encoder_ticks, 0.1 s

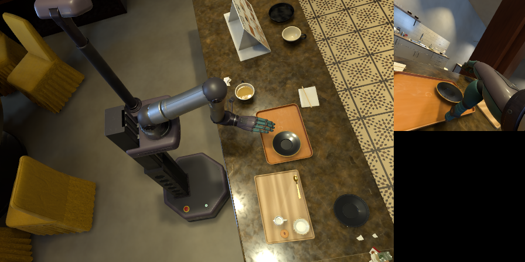R joints 6 66 12 120 25 -89 1, 563 -36 118, 66 -19 -72, 61 -42 67, 96, tips 15 -24 116, 21 117 117, 4 117 119, -12 117 115, -28 114 95. Torso joints 974. Base. Camera 440 -691 1532, -14 44 -89, 97 -13 -21
2113,2797,2190,3409,2333,1032,2060,96,15,-24,116,21,117,117,4,117,119,-12,117,115,-28,114,95,974,0,0,2048

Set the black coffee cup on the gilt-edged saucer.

2147,2719,2213,3500,2216,1110,2146,96,15,-25,116,21,116,118,4,116,119,-12,118,115,-28,114,95,974,0,0,2048
